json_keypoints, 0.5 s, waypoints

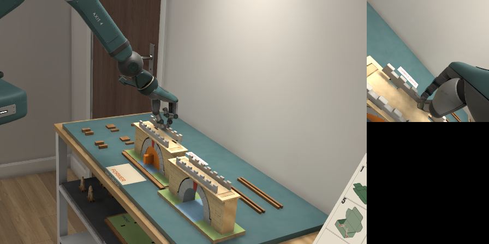R 312 566 163, 14 1 -99, 27 96 5, 0, tips 15 38 124, 17 55 125, 7 44 66. Base. Camera 1391 -481 732, -65 68 -35, 70 71 7
{"arm": {"points": [295.2, 564.6, 281.5, 309.4, 556.7, 162.2, 314.7, 576.0, 163.2], "thumb": [15.3, 37.7, 123.9], "index": [16.5, 54.6, 125.4], "middle": [6.7, 44.4, 66.4]}, "base": [0.0, 0.0, 0.000]}

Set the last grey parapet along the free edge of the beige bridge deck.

{"arm": {"points": [296.9, 561.7, 272.2, 308.8, 556.2, 152.5, 314.7, 575.3, 153.9], "thumb": [15.8, 42.9, 122.2], "index": [17.4, 48.8, 123.5], "middle": [6.7, 44.3, 66.3]}, "base": [0.1, 0.0, 0.000]}
